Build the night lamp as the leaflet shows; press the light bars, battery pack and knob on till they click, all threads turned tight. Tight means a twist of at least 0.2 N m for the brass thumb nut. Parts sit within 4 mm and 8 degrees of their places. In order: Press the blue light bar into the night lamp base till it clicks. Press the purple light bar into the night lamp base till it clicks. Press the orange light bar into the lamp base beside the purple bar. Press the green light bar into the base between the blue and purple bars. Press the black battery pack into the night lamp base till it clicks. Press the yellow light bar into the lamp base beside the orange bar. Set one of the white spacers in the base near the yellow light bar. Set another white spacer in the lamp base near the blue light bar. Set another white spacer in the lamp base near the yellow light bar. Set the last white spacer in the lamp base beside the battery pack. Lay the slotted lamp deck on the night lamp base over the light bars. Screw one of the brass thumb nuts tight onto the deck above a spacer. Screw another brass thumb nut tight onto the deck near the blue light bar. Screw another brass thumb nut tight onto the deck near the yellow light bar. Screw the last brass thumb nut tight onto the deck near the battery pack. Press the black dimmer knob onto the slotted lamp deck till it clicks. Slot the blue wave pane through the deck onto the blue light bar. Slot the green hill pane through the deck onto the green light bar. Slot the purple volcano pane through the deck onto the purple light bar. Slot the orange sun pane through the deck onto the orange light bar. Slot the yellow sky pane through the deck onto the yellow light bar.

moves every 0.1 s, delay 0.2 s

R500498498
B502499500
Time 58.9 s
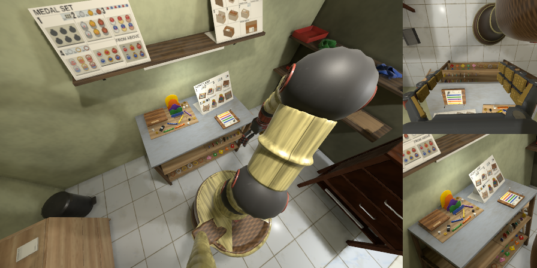C558 R577681355500600499413500451132e546534293

B507497500
R499499500 B514494500
B522491500
B528488499
B533485499
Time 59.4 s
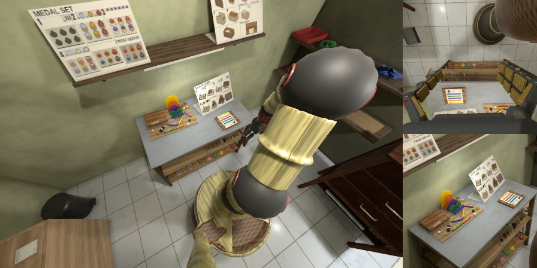C557 R577681356500600500413500451132e546534294

B538484500
B541483500
B543482499
B543481499
B542482500
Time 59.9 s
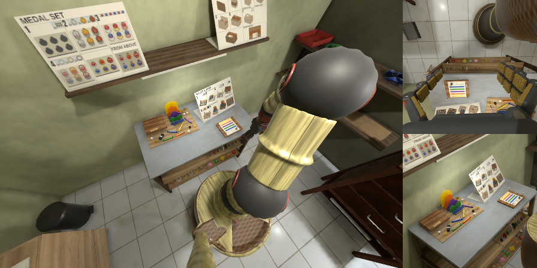C558 R577681355500600499413499451132e547534291

B540483500
B537484500
B532486500
B526489499
B519492499
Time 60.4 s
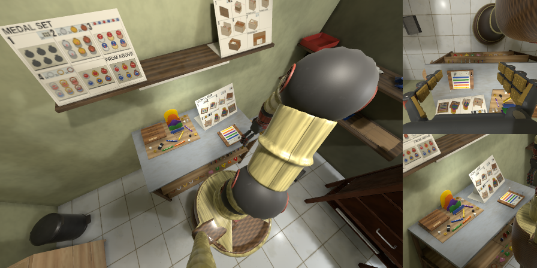C558 R577681354500600499413499451132e547534291

B512495500
hold
hold
hold
R500500500
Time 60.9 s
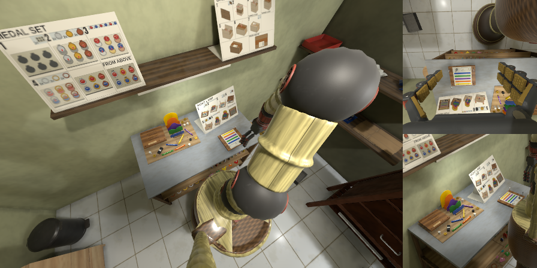C558 R578681354500600499413499451132e546533292

R499504501e501506503
R499510501e500511501
R499515499e500517500
R500518498e500520500
R500522497e501522503
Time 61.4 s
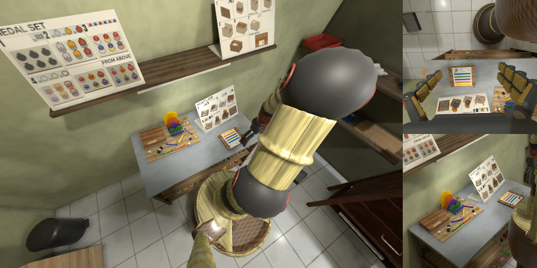C558 R577682355500600499413499451132e546533294

R500524498e502522504
R499521499e501522503
R499519499e500521501
R499519498e500520501
R500518498e500520501
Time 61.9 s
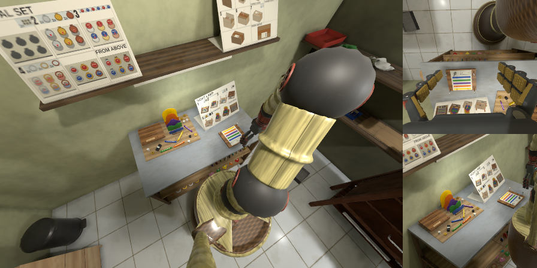C558 R577683355500600499413499451132e547534295

R500518498e500520501
R500517499e500520500
R499519499e500521501
R499518499e500521500
R500518498e500520500
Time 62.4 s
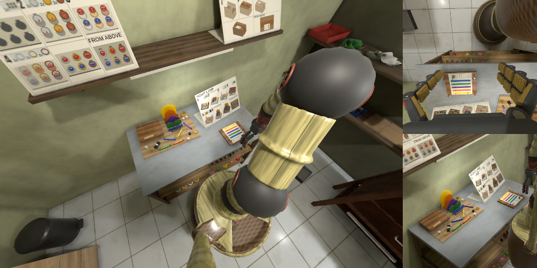C558 R577683355500600499413499451132e547534295

R500518498e500520501
R500518498e500520501
R499518499e500520501
R499517499e500520501
R500517499e500519501
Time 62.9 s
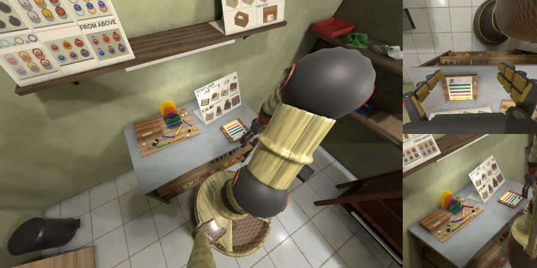C558 R577683355500600499413499451132e547533295

R500517499e500519501
R500517499e500519500
R500514499e499519498
R500509498e498515496
R499503498e499509497
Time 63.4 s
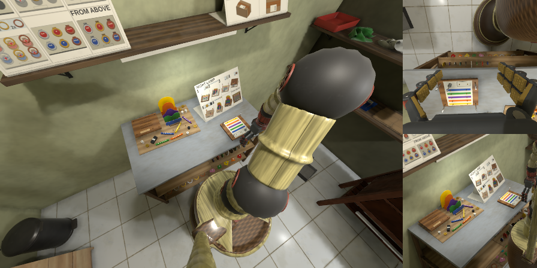C558 R577682355500600499413499451132e547534294

Re500503500
hold
hold
R500500499
R499499499500500500460
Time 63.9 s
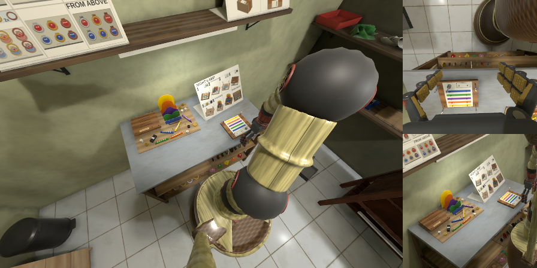C558 R577681355500600499413499451132e546534293

R490497501500500500460
R478494504500500500460
R462493507500498500500
R448494510500496500500
R440496511501493501460
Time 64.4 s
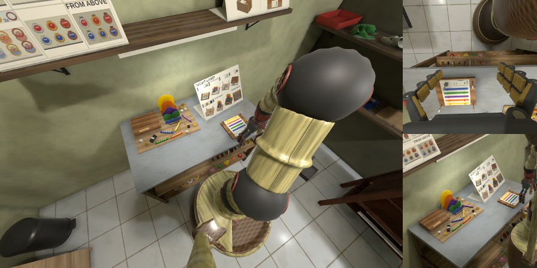C558 R571680357500600499413500451129e544533293

R438496512501490502460
R439497512500488502460
R439498512500486502460
R438498512500484502460
R438498513500484502460
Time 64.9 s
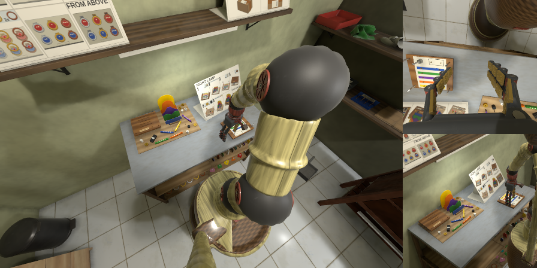C558 R539678364502600499423501437091e536533293

R439498513501484502460
R439499512501484502460
R439499512500484502460
R439499513500484502465
R439500513500484502500
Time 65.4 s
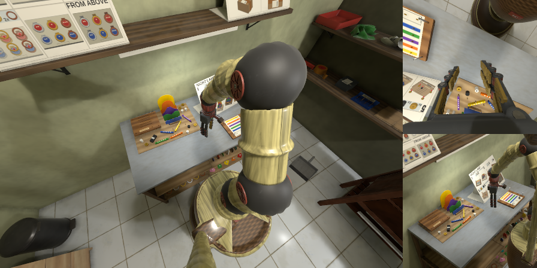C558 R507678371502600500445501417052e527534299

R439501513500484502500
R440503513500484502500
R440504513500484502500
R441506513500485502500
R441508513500487502500
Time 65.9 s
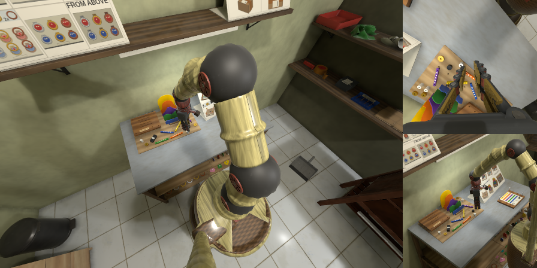C558 R474680378502600500471500404021e513539309

R442512513501489502500
R444517513501491502500
R453522511500494501500
R466526508500496501500
R482524505
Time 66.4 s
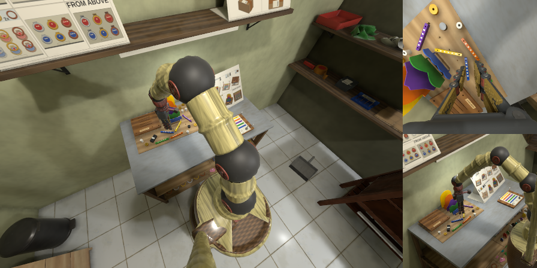C558 R443687384501600500492500400021e495550319

R494518502
R501512500
R502508500
R501504500
hold
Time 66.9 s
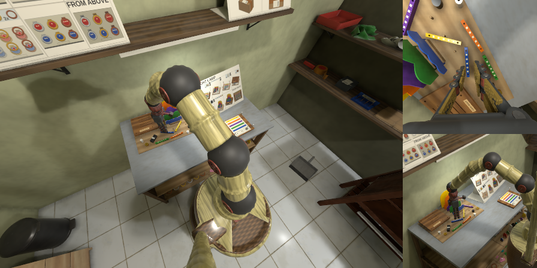C558 R435698386501600500494500400021e487559325

R501499500
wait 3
R502497500
hold
R502497500
hold
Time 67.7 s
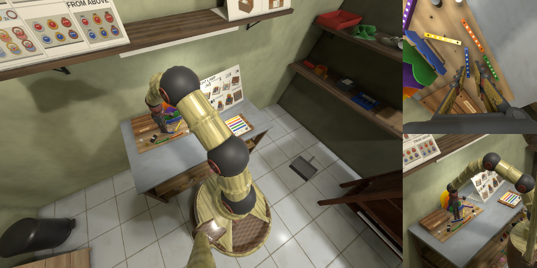C558 R435699386501600500494500400021e487559326

hold
R502499500
R503507503500499500500
R505515507
R504518505500499501500
R502515502
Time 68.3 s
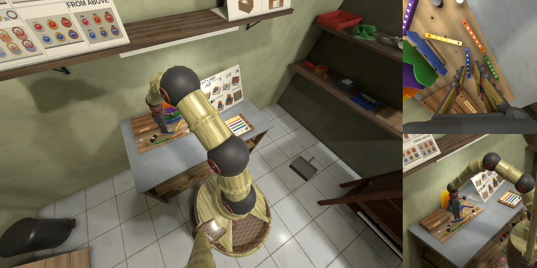C558 R436700387501600500495500400021e486560327

R501511499
R501507499
R501503499
hold
hold
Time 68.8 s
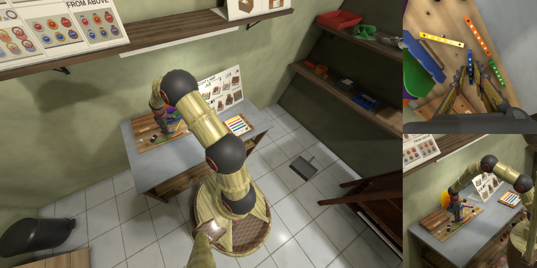C558 R436708388500600500496500400021e485565330

R502498500500500500479
hold
hold
hold
R501498499
